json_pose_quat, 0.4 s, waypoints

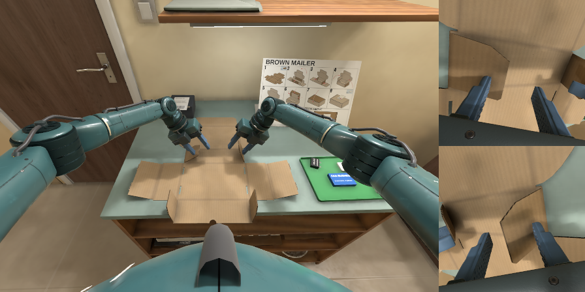R 605 -72 57, 1 47 -88, -1 -88 -47, 55. L 600 74 60, 0 -47 -88, 0 -88 47, 56. Base. Head 0 45. Camera 111 0 563, 71 0 -71, 0 -100 0
{"right": {"position": [0.605, -0.072, 0.057], "rotation": [0.243, -0.970, 0.004, -0.005], "gripper": 0.055}, "left": {"position": [0.600, 0.074, 0.060], "rotation": [0.241, 0.970, 0.000, 0.002], "gripper": 0.056}, "base": [0.000, 0.000, 0.000], "head": [-0.001, 0.785]}

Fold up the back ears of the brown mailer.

{"right": {"position": [0.604, -0.055, 0.038], "rotation": [0.245, -0.969, 0.004, -0.006]}, "left": {"position": [0.600, 0.057, 0.041], "rotation": [0.243, 0.970, -0.001, 0.003], "gripper": 0.055}, "head": [-0.003, 0.785]}
